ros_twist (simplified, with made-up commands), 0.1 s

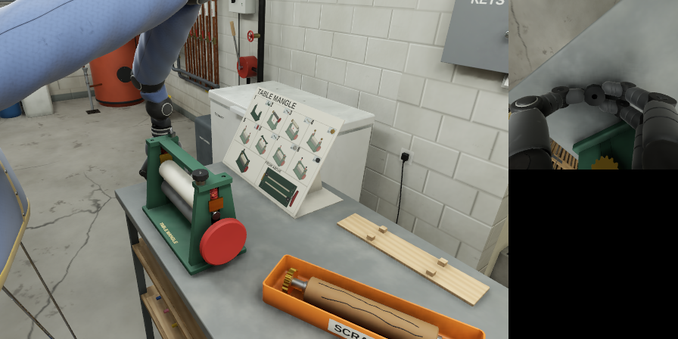R 510 292 6, 0 0 -100, 93 -37 0, 23, tips 0 -24 158, 15 23 160, -15 20 159. Camera 447 -744 581, 29 84 -45, 95 -31 2

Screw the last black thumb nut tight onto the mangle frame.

twist: {linear: {x: -0.001, y: -0.003, z: 0.179}, angular: {x: 0.00, y: 0.00, z: 0.30}}
gripper: {position: 0.008}
thumb: {thumb_x: 0.000, thumb_y: 0.000, thumb_z: 0.000}
index: {index_x: 0.000, index_y: 0.000, index_z: 0.000}
middle: {middle_x: 0.000, middle_y: 0.000, middle_z: 0.000}
